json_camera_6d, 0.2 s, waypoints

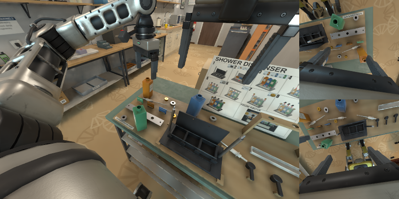R 124 -63 200, 0 75 66, 84 37 -41, 110. L -17 -124 424, 0 75 66, -54 -56 63, 110. Base. Head 33 41. Camera 449, 0 -75 -66
{"right": {"position": [0.124, -0.063, 0.200], "rotation": [0.550, -0.552, 0.626, 0.835, 0.365, -0.411], "gripper": 0.110}, "left": {"position": [-0.017, -0.124, 0.424], "rotation": [-0.844, 0.351, -0.405, -0.536, -0.559, 0.633], "gripper": 0.110}, "base": [0.000, 0.000, 0.000], "head": [0.582, 0.723]}

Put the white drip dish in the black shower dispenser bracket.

{"right": {"position": [0.123, -0.063, 0.200], "rotation": [0.550, -0.553, 0.626, 0.835, 0.364, -0.412], "gripper": 0.110}, "left": {"position": [-0.018, -0.124, 0.424], "rotation": [-0.844, 0.352, -0.404, -0.536, -0.558, 0.633], "gripper": 0.110}, "base": [0.000, 0.000, -0.025], "head": [0.583, 0.723]}
